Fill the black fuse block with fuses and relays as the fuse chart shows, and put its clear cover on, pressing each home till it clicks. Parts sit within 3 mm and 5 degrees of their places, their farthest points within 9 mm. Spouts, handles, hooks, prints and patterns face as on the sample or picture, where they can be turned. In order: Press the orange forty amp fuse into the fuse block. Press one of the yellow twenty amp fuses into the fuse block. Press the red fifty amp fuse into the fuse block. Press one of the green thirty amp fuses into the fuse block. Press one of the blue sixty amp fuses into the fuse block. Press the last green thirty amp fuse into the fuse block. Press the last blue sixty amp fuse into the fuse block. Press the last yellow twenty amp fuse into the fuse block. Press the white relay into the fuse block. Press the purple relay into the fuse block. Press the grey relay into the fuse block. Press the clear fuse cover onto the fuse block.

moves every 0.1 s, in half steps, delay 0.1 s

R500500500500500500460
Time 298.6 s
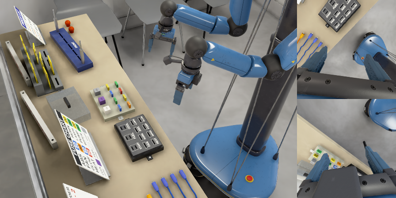C546 R516754569488599492597510479094e600715570 L534731476489599501549504587094e614701484

R500500500503488501460 L505498496
R500500500503468503460 L512496488498500501500
R502498499506444504500 L522494480496500502500
R502498499509422507460 L532492472495500504500
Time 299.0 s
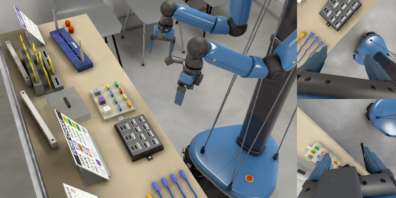C546 R516754569488599492599512496079e600715570 L536731474489599500549505587094e615702483

R500500500512410508471 L540490466493498505500
R501500502511406506500 L546488459491498504500
R500498500511406506500 L547488457491500504500
R500500500512406508500 L549488456492500506500
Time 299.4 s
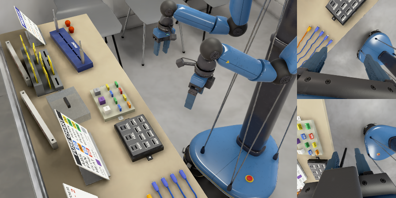C546 R516754569488599492578514561042e600715570 L545728466485599495548512587094e622706482

R500500500512406508500 L547490457492498506500
R502500499512406508500 L546490455492498506500
R500498500509414507500 L548490454491500504500
R500498500509428505500 L549488456491500504500
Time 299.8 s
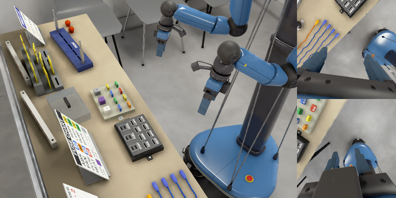C546 R516754569488599492518510598042e601715570 L555726456480597488547520586094e632710481

R504498490506452504500 L547486457491498504500
R513496473502476504500 L549486456491498504500
R526492448500486506500 L549486456491498504500
R538488424498486510500 L549486456491498504500
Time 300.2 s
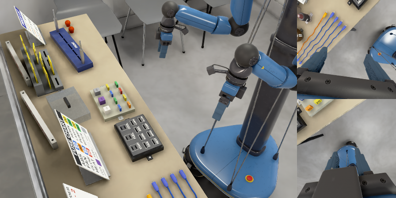C546 R518754565487599491487507599042e602715570 L566723446477596482546527585094e640712481

R544486408496480512500 L551486455492498506500
R546486401495476515500 L549486456492500506500
R545486399494474518500 L550486458491500504500
R546484401494474518500 L548486459491498504500
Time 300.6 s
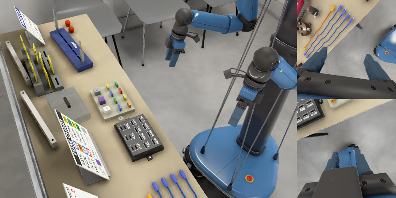C546 R527751544479597487470506595042e612713577 L577720436474593475544535583094e647714481

R545484399494472518500 L547488457491498504500
R545486399492470518500 L547488457491498504500
R545486399492472518500 L547486457492498506500
R547484398494474516500 L548486454492498506500
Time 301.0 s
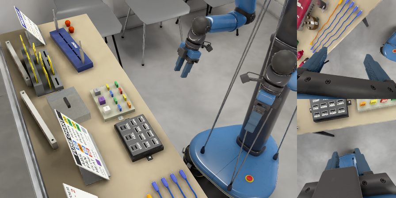C546 R538748522469592478449504586042e612711589 L588717426471590469541542581094e653715482

R546484401495478513500 L545488457493500503500
R542486407496482510500 L539490464493500503500
R534490425497486508500 L532492472494498502500
R523492451498492505500 L524494479496498502500
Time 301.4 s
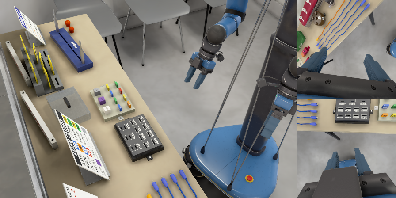C546 R547744502464588470436500577042e602713590 L598714418468587464540547579094e657715483

R511496474499496503500 L512496488496500502500
R505498491
L500498500
hold
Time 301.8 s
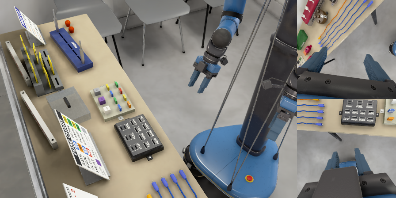C546 R550744497463587469434499575042e598714587 L600714415467586462539549578094e658715484

hold
B502500499
B506500495
B513499490
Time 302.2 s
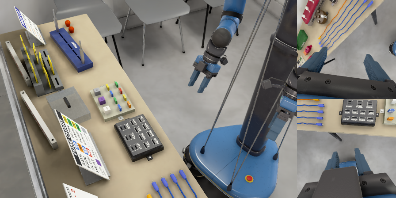C546 R549744497463587468434500575042e598714587 L599714415467586462539549578094e658715484

B519499486
B525499482
B530498478
B534497475
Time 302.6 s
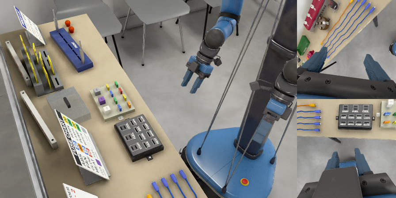C546 R540744496462587470438500579042e594714584 L586713412465586464543549576094e649715478

R497500499 B536498474
B537498473
B537497472
B537497472
